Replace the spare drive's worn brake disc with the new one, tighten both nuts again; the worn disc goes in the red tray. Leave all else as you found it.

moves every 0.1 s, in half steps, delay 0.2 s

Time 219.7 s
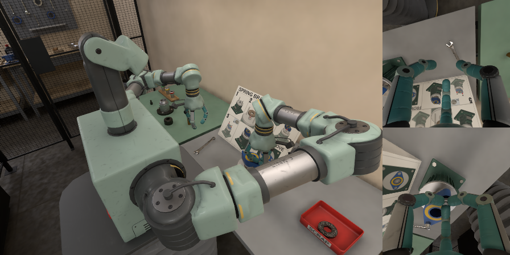C534 R550647398500600500406500467008t500488632i510506632m489505632e571576331 L491638463500600499426501568044t500530647i526485646m474485646e429592493

R500498496500654500500
R500498496500654500500
Rt500503498i496496497m505498497
R500500496500508500500t500499500i499500500m500499500
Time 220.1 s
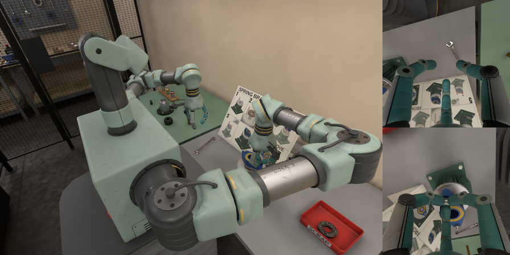C534 R550647398500600500415500552008t500488631i510506632m489506632e571582331 L491638463500600499426501568044t500530647i526485646m474485646e429592493

R500500496500418500500t500498500i501501500m499500500
R500500496500364500500t500496500i502501500m497501500
R500498496500348500500t500496500i504501499m497502499
R499498497500344500500t500496500m497503500
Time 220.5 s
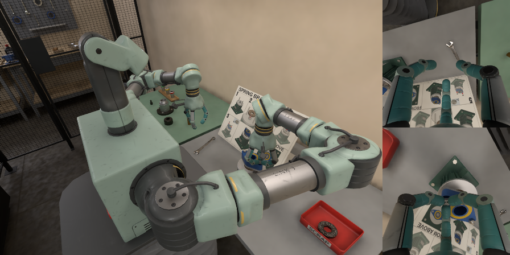C534 R550647398500600500418500557010t500487631i511508632m488506633e571581331 L491638463500600499426501568044t500530647i526485646m474485646e429592493

R498498496500344500500t500498500i503501500
R497496498500344500500m498502500
R498496496500346500500
R499496497500346500500t500499501i501501501
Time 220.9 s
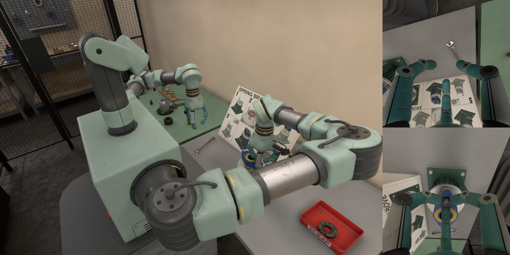C534 R550648398500600500402500482018t500483631i514508631m485508632e571577332 L491638463500600499426501568044t500530647i526485646m474485646e429592493

R500498496500346500500
R499498497500346500500
R499498497500346500500i501500500
R499498497500346500500
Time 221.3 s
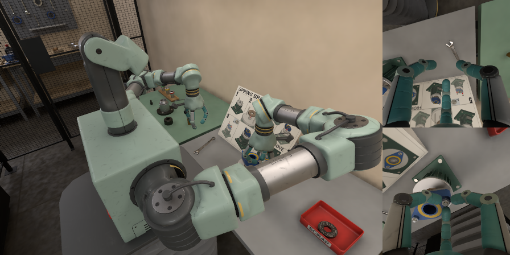C534 R550648398500600500452500412020t500482632i515509632m484509632e570571333 L491638463500600499426501568044t500530647i526485646m474485646e429592493

R499498497500346500500
R499496497502346501500
R498496496502346501500
R498496496502346501500
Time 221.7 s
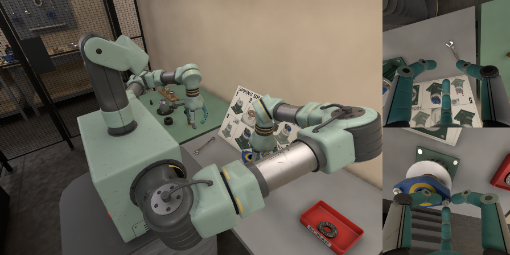C534 R550648398500600500538500408021t500482632i516509632m484509632e569567334 L491638463500600499426501568044t500530647i526485646m474485646e429592493

R498498496500344500500
R499498497500344500500
R499498497500346500500
R499498497500346500500
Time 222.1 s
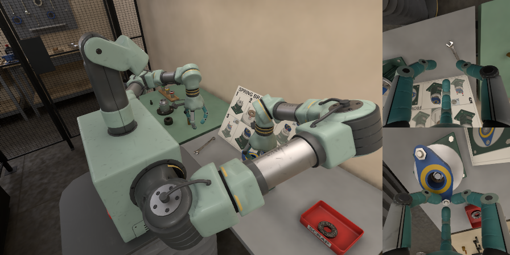C534 R550648398500600500596500471021t500482632i516509632m484509632e568564334 L491638463500600499426501568044t500530647i526485646m474485646e429592493

R499498497500346500500t500505500i496498500m504498500
R499498497500346500500
R499496497500372500500i496498500
R499496497500420500500t500504500i496497500m504498500
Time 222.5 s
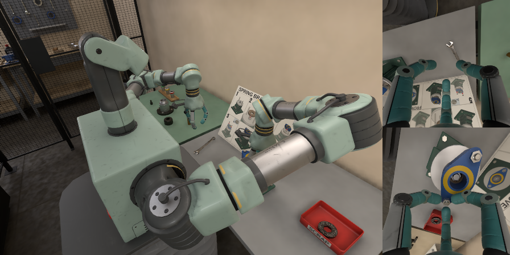C534 R550648398500600500582500557020t500482632i516509632m484509632e567561335 L491638463500600499426501568044t500530647i526485646m474485646e429592493

R499498497500464500500t500499500i500499500m504498500
Ri501500500m504498500
Rt500500499i499499499m501500500
Rt500504498i495497497m503498497
